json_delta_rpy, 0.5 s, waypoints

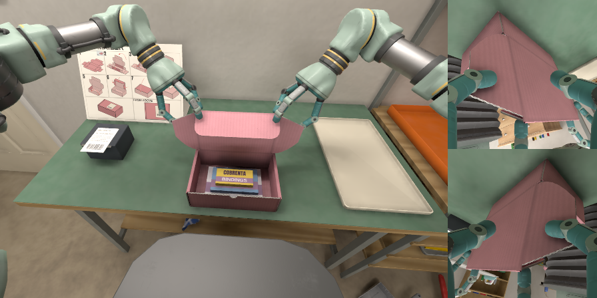R 544 -124 208, -21 53 -82, -96 -28 7, 69, tips 0 -42 146, 35 18 146, -38 25 146. L 546 126 208, -21 -53 -82, 96 -29 -6, 73, tips 0 44 147, 37 -20 146, -40 -25 147. Base. Head 4 46. Camera 106 6 534, 69 5 -72, 7 -100 0

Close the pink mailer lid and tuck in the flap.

{"right": {"position": {"x": -24.6, "y": 9.2, "z": -13.3}, "rotation": {"roll": 15.7, "pitch": 11.8, "yaw": -10.1}, "grip": 0.38, "thumb": {"thumb_x": 0.0, "thumb_y": 6.1, "thumb_z": -0.9}, "index": {"index_x": -8.0, "index_y": -2.3, "index_z": -0.7}, "middle": {"middle_x": 6.9, "middle_y": -6.5, "middle_z": -0.7}}, "left": {"position": {"x": -24.5, "y": -8.9, "z": -13.4}, "rotation": {"roll": -15.2, "pitch": 12.5, "yaw": 10.6}, "grip": 0.40, "thumb": {"thumb_x": 0.0, "thumb_y": -7.0, "thumb_z": -0.8}, "index": {"index_x": -8.3, "index_y": 3.3, "index_z": -1.0}, "middle": {"middle_x": 7.6, "middle_y": 6.1, "middle_z": -1.8}}, "head": {"pan": -0.1, "tilt": 0.0}}
